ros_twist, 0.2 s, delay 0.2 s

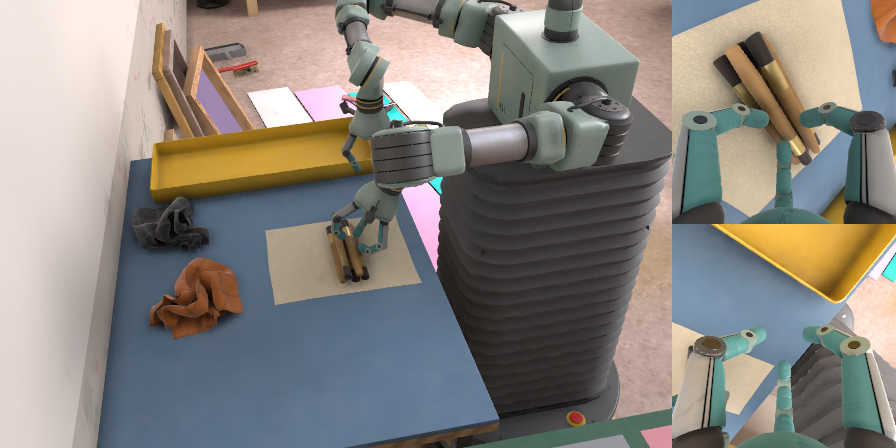R 366 -160 76, 0 0 -100, -100 0 0, 48, tips 0 -32 147, 28 16 146, -28 16 147. L 453 57 33, 52 0 -86, 86 4 51, 38, tips 0 28 132, 23 -14 132, -24 -14 132. Base. Camera 619 1151 961, -10 -78 -62, -98 16 -5

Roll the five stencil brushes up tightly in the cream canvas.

right_twist: {linear: {x: 0.000, y: 0.000, z: 0.000}, angular: {x: 0.00, y: 0.00, z: 0.00}}
right_gripper: {position: 0.049}
right_thumb: {thumb_x: 0.000, thumb_y: 0.000, thumb_z: 0.000}
right_index: {index_x: 0.000, index_y: 0.000, index_z: 0.000}
right_middle: {middle_x: 0.000, middle_y: 0.000, middle_z: 0.000}
left_twist: {linear: {x: -0.047, y: 0.060, z: 0.067}, angular: {x: 0.03, y: 0.31, z: -0.06}}
left_gripper: {position: 0.039}
left_thumb: {thumb_x: 0.000, thumb_y: 0.000, thumb_z: 0.000}
left_index: {index_x: 0.000, index_y: 0.000, index_z: 0.000}
left_middle: {middle_x: 0.000, middle_y: 0.000, middle_z: 0.000}
cmd_vel: {linear: {x: 0.000, y: 0.000}, angular: {z: 0.00}}
